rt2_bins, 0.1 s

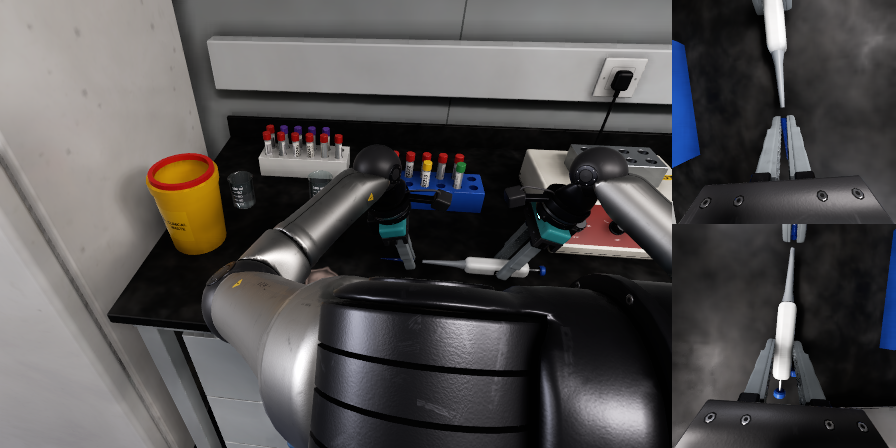R 479 -15 823, 12 32 -94, 99 0 13, 25. L 478 149 821, 20 -29 -94, -98 0 -21, 8. Camera -86 204 1347, 77 11 -63, 13 -99 -2

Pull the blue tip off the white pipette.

0 128 128 128 128 128 128 255 128 134 128 128 128 128 255
